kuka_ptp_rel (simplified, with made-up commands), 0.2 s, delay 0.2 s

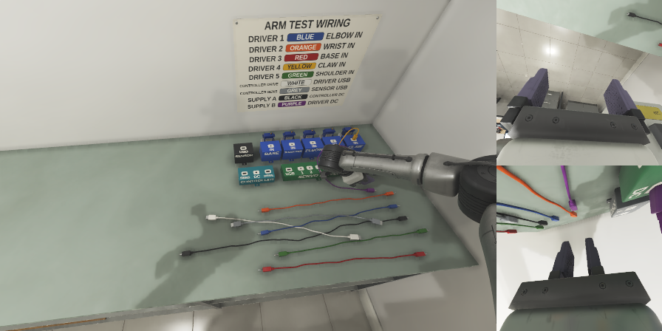R joints 92 44 -124 82 60 -104 -32, 543 -482 914, -16 -83 -53, 97 -23 6, 23. L joints 159 76 -126 128 122 -106 52, 311 366 1218, 0 0 -100, 0 -100 0, 94. Torso joints 328. Base. Head -10 52. Camera 234 -13 1470, 61 -11 -79, -17 -98 0

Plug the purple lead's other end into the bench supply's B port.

R: PTP_REL {A1 -0.63, A2 -0.13, A3 -0.15, A4 -0.87, A5 -0.27, A6 0.42, A7 -0.32}
